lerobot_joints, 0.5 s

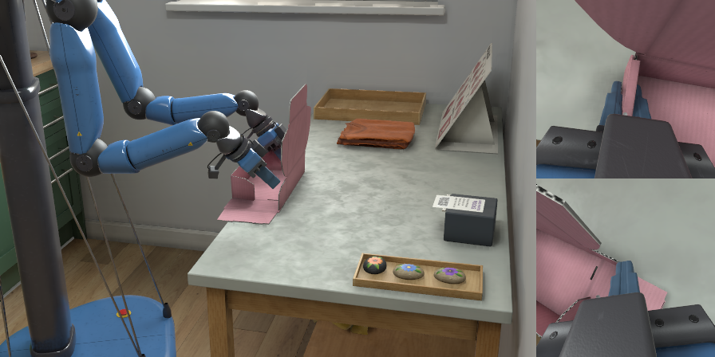R joints 14 -6 117 19 -73 -22, 525 -253 851, 65 16 -75, 17 -98 -6, 0. L joints -17 14 84 5 -60 -9, 626 32 788, 55 -25 -79, -41 -91 0, 13. Torso joints 641. Base. Camera 269 -1942 1530, 13 92 -37, 99 -15 -3
{"right_j1.pos": 13.6, "right_j2.pos": -6.0, "right_j3.pos": 116.7, "right_j4.pos": 18.5, "right_j5.pos": -73.0, "right_j6.pos": -21.8, "right_grip.pos": 0, "left_j1.pos": -16.7, "left_j2.pos": 13.7, "left_j3.pos": 83.7, "left_j4.pos": 5.5, "left_j5.pos": -60.3, "left_j6.pos": -8.8, "left_grip.pos": 14, "t1.pos": 640.8, "forward.pos": 0.0, "left.pos": 0.0, "turn_left.pos": 0.0}

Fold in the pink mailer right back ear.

{"right_j1.pos": 13.2, "right_j2.pos": -5.1, "right_j3.pos": 107.1, "right_j4.pos": 22.0, "right_j5.pos": -59.8, "right_j6.pos": -30.1, "right_grip.pos": 0, "left_j1.pos": -16.7, "left_j2.pos": 13.6, "left_j3.pos": 83.9, "left_j4.pos": 5.5, "left_j5.pos": -60.3, "left_j6.pos": -8.8, "left_grip.pos": 4, "t1.pos": 640.9, "forward.pos": 0.1, "left.pos": -0.1, "turn_left.pos": 0.0}
